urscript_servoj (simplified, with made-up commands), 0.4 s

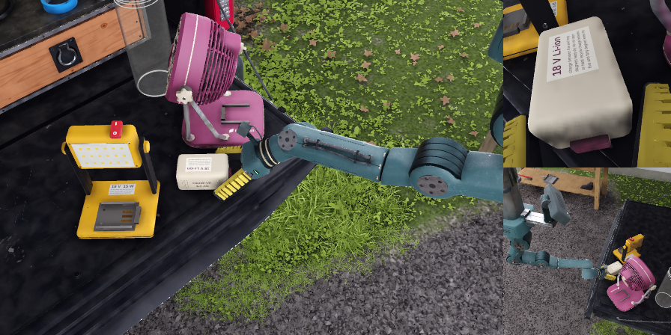R joints -21 -26 87 23 43 -37 128, 486 239 24, 55 65 -53, 76 -65 0, 92. Torso joints 347. Base. Camera -96 629 929, 47 -40 -78, -67 -75 -1
servoj([-0.3639, -0.4517, 1.5221, 0.3937, 0.7423, -0.6525, 2.2324])
rq_move(0)
set_torso([0.347])
set_base([0.000, 0.000, 0.0000])

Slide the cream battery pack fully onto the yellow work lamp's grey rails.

servoj([-0.4477, -0.3033, 1.5821, 0.2766, 0.3356, -0.9219, 2.6137])
set_torso([0.345])
set_base([0.000, 0.000, 0.0003])
